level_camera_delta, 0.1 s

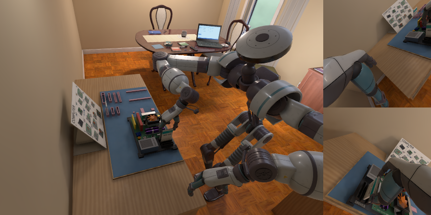R 105 791 774, 0 100 1, -95 0 -33, 41, tips 22 17 153, 22 100 155, 9 56 78. L 254 713 364, 1 100 0, 100 -1 -1, 119, tips 22 14 152, 30 -130 154, 6 -130 154. Base. Camera 949, 5 63 78, 100 -9 0

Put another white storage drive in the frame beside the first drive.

R500504500500500500485t503537492i504464493m500500500 L500500500500500500500 B500500500
